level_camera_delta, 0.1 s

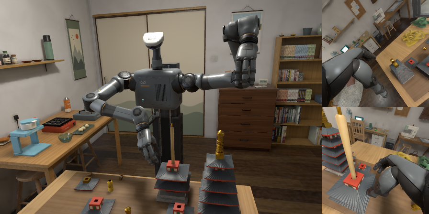R -40 485 875, 45 89 -11, -21 -1 -98, 63, tips 16 6 124, 27 86 125, 6 86 125, -13 42 60. L 291 137 795, -1 100 0, 34 0 94, 96, tips 17 13 122, 29 -106 123, 6 -107 125, -18 -107 121. Base. Camera 681, -1 28 96, 100 4 0

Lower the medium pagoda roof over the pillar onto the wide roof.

R443498479501497499501t500500500i500501500m500501500r500499505 L500500500500500500500 B500500500
